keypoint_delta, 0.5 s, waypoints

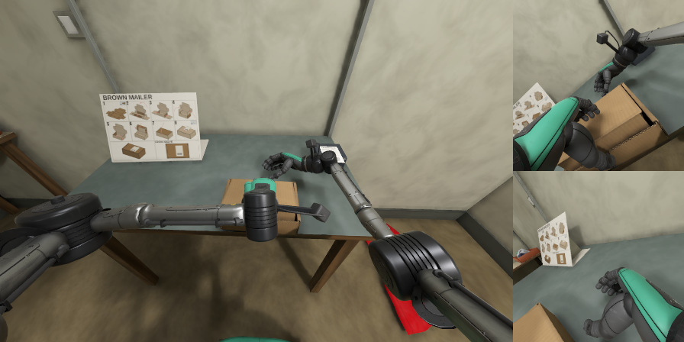R 45 439 504, -84 50 -21, -24 1 97, 59, tips 15 9 124, 21 83 125, 4 84 125, -12 84 121, -28 87 109. L 24 389 298, -1 98 22, -6 22 -97, 79, tips 15 0 125, 21 -94 126, 4 -94 125, -12 -94 122, -28 -96 107. Base. Camera 1299, 0 66 75, 100 1 0

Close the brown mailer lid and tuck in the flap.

R500499500501501496499501505t500500500i500500500r500501500 L495532475504504558511456550t501500500i500500499m500500500r500500500l500500500 B499500500
